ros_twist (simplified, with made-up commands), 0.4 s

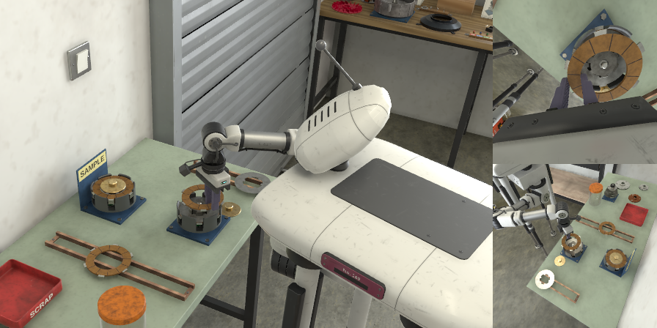R 598 -80 123, 0 0 -100, 97 -23 0, 23. Base. Camera -379 978 1202, 53 -65 -55, -75 -66 6

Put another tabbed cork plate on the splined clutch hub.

twist: {linear: {x: 0.007, y: -0.002, z: -0.009}, angular: {x: 0.01, y: 0.03, z: 0.00}}
gripper: {position: 0.000}
cmd_vel: {linear: {x: 0.000, y: 0.000}, angular: {z: 0.000}}
